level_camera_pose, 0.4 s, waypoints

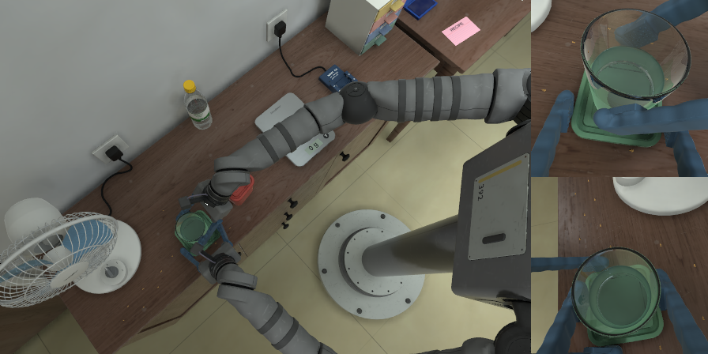R -204 945 145, -50 75 -42, -64 0 77, 77. L -183 988 124, -48 70 53, 74 0 67, 107. Camera 1007, 0 95 30, 100 0 0
R449736286450575458436500577077 L454747281452570553574500567107

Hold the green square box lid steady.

R449737286450575458436500577099 L454748281452571552574500567098
